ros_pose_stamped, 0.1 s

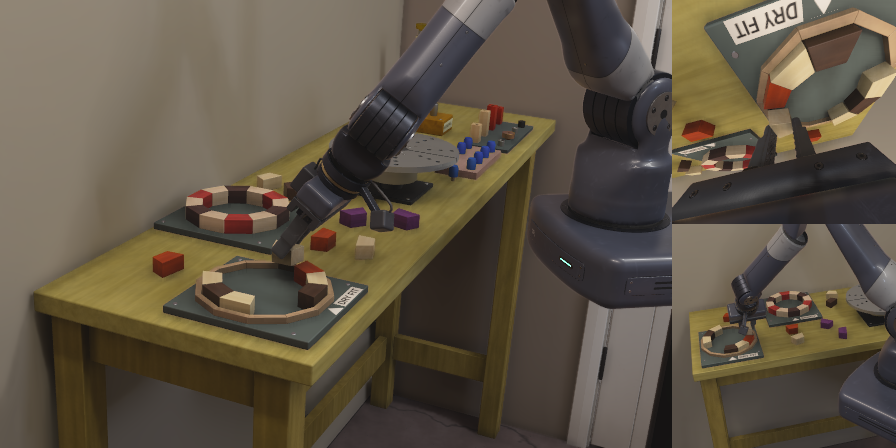R 582 67 60, 45 -33 -83, 58 81 0, 25. Base. Camera 807 1270 552, -22 -91 -35, -97 22 5
pose: {position: {x: 0.5823, y: 0.0672, z: 0.0601}, orientation: {x: 0.293, y: 0.910, z: -0.091, w: 0.278}}
gripper: {position: 0.0248}
base: {forward: 0.0000, left: 0.0000, turn_left: 0.000}

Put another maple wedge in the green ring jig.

pose: {position: {x: 0.5803, y: 0.0673, z: 0.0470}, orientation: {x: 0.293, y: 0.910, z: -0.091, w: 0.278}}
gripper: {position: 0.0199}
base: {forward: 0.0000, left: -0.0001, turn_left: 0.000}
